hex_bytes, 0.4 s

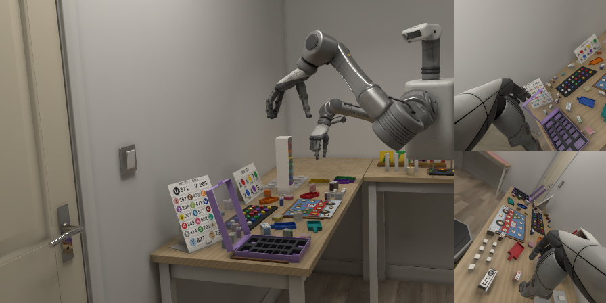R 426 437 2463, 0 100 0, -67 0 -75, 32, tips 13 18 134, 17 84 136, 6 47 81, -11 44 71. L 194 154 1642, 0 100 0, 87 0 -49, 104, tips 9 10 133, 25 -112 135, 7 -113 135, -11 -113 131. Base. Camera 609, -1 16 99, 100 6 0

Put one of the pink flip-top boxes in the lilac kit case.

717983BC980B806882B9D7FA8477F38017A67F48018067F08008007F4800800800800800800000800800800800800800800800800800800800800800800
